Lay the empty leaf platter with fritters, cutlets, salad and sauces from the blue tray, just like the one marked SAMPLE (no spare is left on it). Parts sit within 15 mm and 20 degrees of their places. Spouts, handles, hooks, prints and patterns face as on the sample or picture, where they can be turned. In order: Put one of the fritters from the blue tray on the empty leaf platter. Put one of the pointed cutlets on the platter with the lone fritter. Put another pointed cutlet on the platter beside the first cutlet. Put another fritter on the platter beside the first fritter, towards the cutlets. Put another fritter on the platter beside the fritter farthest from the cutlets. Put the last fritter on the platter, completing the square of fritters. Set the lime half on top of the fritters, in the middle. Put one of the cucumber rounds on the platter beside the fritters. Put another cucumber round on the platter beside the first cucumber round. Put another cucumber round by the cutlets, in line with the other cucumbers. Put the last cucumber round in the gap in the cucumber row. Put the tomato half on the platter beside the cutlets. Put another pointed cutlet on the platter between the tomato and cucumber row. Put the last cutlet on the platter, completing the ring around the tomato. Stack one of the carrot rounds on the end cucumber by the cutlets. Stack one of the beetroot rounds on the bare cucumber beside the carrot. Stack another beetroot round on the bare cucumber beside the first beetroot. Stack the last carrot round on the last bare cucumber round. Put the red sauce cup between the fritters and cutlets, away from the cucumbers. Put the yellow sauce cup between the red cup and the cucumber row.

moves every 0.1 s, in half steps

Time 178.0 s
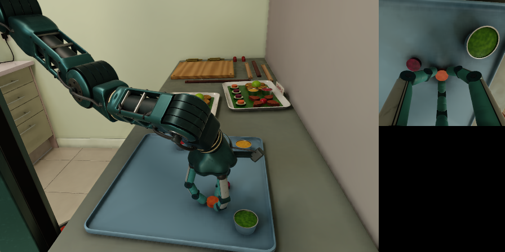C528 R509603358500600500439500421025t500480652i517510653m481511652e447541385

hold
hold
R500490500m507496497
R498478502
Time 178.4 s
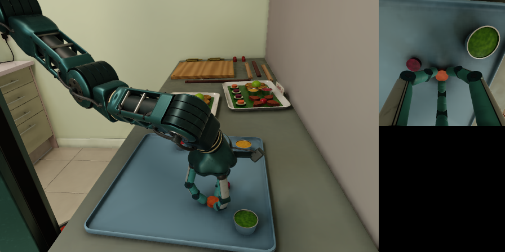C528 R509603358500600500439500421023t500481652i517510652m482511652e447541385

R497460514
R494448532
R491452569500498502500
R483468601
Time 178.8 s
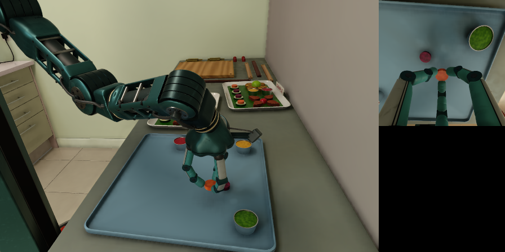C528 R508594364500600500439500420023t500481652i517510652m482511652e445548389

R478486626502498502500
R477494634502496500500
R477500638
R477500636500496500500
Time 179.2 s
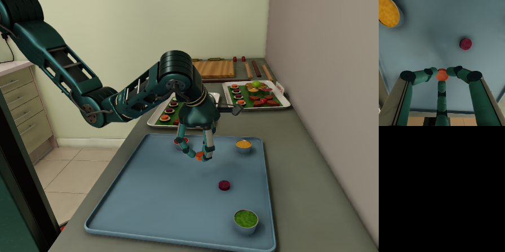C528 R503592391500600500441500419023t500481652i517510652m482511652e440564404

R479500636
R479500636502496502500
R479500636502496502500
R477500636
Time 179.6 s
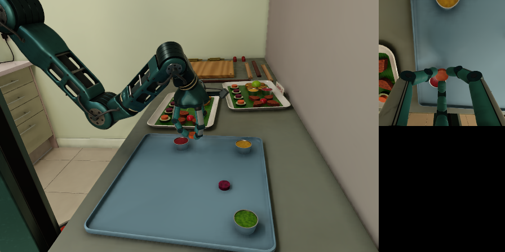C528 R499592419500600500443500418023t500481652i517510652m482511652e436572419

R477500634500498500500
R477500636500496500500
R479500636502496500500
R479500636502496500500
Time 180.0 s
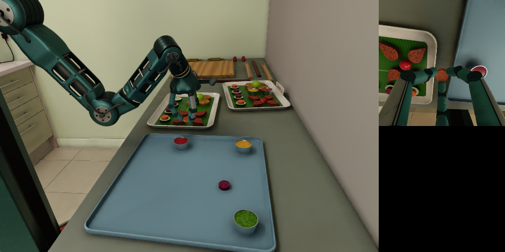C528 R494592447500600500445500416023t500481652i517510652m482511652e433575433

R477500634
R477500634500496500500
R477500634
R479500636502496500500
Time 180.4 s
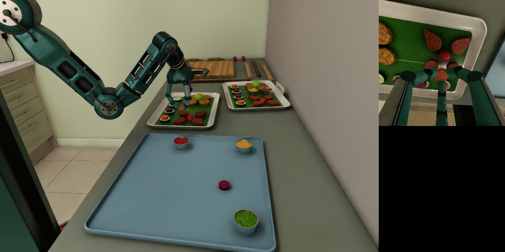C528 R489592475500600499447499415023t500481652i517510652m482511652e431576446

R479500636502496500500m507495497
R477500634m507495497
R479500632502498500500m506495497
R478504626502496500500m506495497
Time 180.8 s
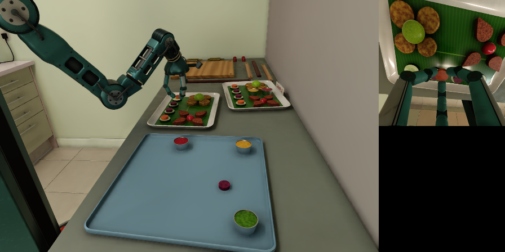C528 R484592503500600500449500414023t500481652i517510652m482511652e430572459

R481508606m506495497
R485512581m506494497
R491514551m506494497
R496512526m506494497
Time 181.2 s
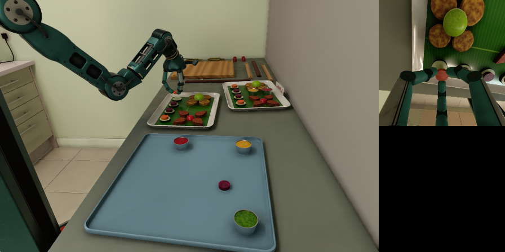C528 R481594521500600500450500413023t500481652i517510652m482511652e429569468

R499510508500498500500m506494497
Rm506494497
Rm506494497
Rm506494497
Rm506494497
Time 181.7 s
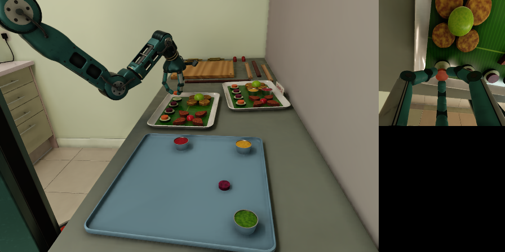C528 R481595522500600500451500413023t500481652i517510652m482511652e428569469

R500508500m506494497
R500518500m506494497
R500524500i495497498m506494497
R502520500m507494497
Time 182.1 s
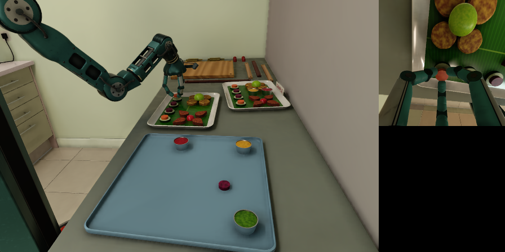C528 R481599522499600500451500413023t500481652i517510652m482511652e428570468

R502514500m507494497
R500510500t500504499i495498498m505495498
R500506500t500502499i498499499m502498499
Rt500499500i501500500m499500500
